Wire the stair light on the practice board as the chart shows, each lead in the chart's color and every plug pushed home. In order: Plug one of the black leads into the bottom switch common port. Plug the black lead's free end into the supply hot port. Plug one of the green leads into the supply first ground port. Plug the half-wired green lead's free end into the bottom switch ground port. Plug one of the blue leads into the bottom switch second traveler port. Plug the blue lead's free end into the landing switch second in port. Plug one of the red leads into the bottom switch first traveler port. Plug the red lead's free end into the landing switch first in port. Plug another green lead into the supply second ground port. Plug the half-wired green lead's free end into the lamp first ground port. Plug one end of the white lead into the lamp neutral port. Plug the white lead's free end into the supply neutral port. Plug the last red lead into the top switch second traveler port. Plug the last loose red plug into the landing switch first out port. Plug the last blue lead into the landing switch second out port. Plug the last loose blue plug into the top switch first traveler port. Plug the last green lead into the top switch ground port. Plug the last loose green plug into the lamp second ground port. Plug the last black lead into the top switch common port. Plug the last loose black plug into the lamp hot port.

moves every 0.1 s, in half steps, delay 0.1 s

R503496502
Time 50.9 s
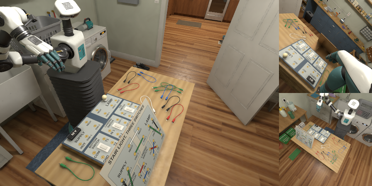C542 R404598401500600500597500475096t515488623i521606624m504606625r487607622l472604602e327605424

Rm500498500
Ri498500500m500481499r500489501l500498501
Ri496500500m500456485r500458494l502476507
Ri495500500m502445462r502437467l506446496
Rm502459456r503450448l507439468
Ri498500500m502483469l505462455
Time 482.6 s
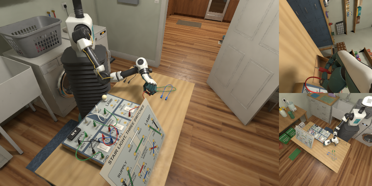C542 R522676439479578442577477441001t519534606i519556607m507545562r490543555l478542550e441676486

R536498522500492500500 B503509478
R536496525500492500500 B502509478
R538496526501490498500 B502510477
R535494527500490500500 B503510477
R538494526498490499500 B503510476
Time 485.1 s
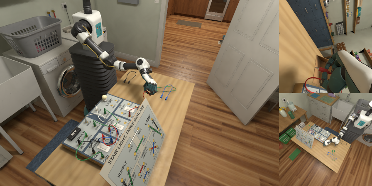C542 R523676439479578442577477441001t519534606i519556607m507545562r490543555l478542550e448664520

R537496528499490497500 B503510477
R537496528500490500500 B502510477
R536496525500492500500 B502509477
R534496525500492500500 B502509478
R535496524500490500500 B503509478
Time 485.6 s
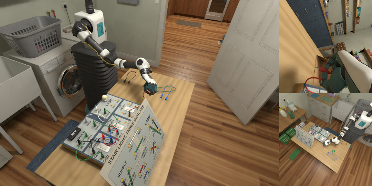C542 R523676439479578442577476441001t519534606i519556607m507545562r490543555l478542550e449661524

R535496524500490500500 B503509479
R536496525500490500500 B502509479
R535496524500492500500 B502509480
R530494523498492499500 B502508480
R530496523498492499500 B502508481
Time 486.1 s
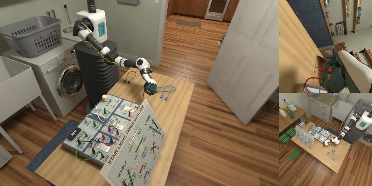C542 R523676439479578441577477441001t519534606i519556607m507545562r490543555l478542550e451657527

R528496519500492500500 B502508482
R528494519500492500500 B502507483
R529496522501494498500 B502507483
R527498521501494498500 B502507483
R526494518500494500500 B502507484
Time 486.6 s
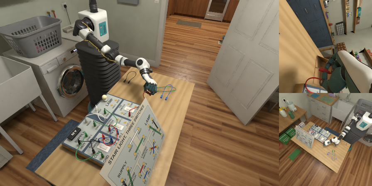C542 R523677439479579442577476441001t519534606i519556607m507545562r490543555l478542550e452654529

R522496517500494500500 B501506486
R522496517500494500500 B501506486
R520496516498494499500 B501506487
R520494516498494499500 B502505487
R519496515500494500500t500508496 B502505488
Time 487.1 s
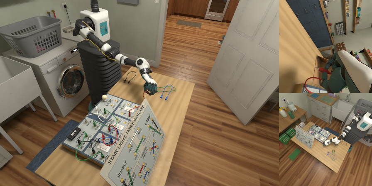C542 R523676439479578441577476441001t519534606i519556607m507545562r490543555l478542550e452652531

R518496512 B501505489
R515498513500496500500 B501504490
R514496515500496500500 B501503491
R512494511500496500500 B501503492
R510494510 B500503493
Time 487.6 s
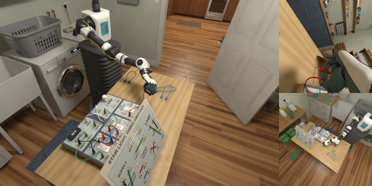C542 R523677439479578442577477441001t519535606i519557607m507545562r490543555l478542550e453650532

R510496510500498500500 B500503494
R508496510500498500500 B501503495
R507496507 B501502495
R505498506500498500500 B500501496
R502496504 B500501497
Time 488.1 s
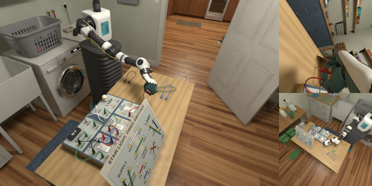C542 R523676439479578442577477441001t519535606i519557607m507545562r490543555l478542550e454648532

R499494504
R501494506
hold
hold
R497496501
R482494488499498502500
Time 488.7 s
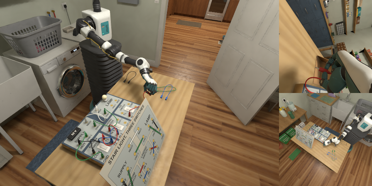C542 R523676439479579442577477441001t518535606i519557607m507545562r490543555l478542550e454648532

R463490470498494506500
R439486448496490509500
R421480434493486510500
R417472431489486509500
R417466434486484510500
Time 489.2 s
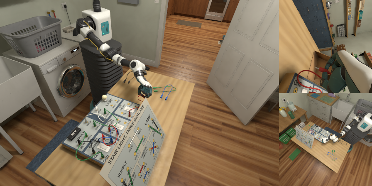C542 R511674428479576438582480447001t519535606i519557607m507545562r490543555l478542550e447652527

R415464437484482513500
R413466440480482515500
R409476445476478520500
R410492451476476525500
R416516460479476527500t500509496i502491495
